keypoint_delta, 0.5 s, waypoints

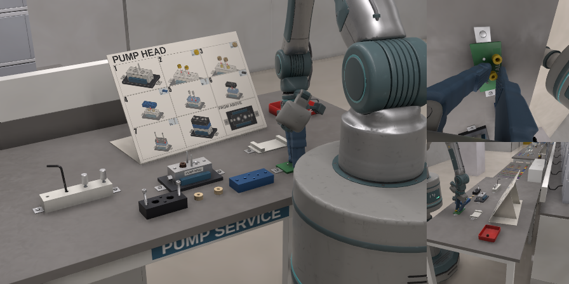R 193 657 1401, 4 96 -27, 15 -28 -95, 14. Base. Camera 675, -1 39 92, 100 3 0

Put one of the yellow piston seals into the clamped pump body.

R488435495502498496504501507 B500500500
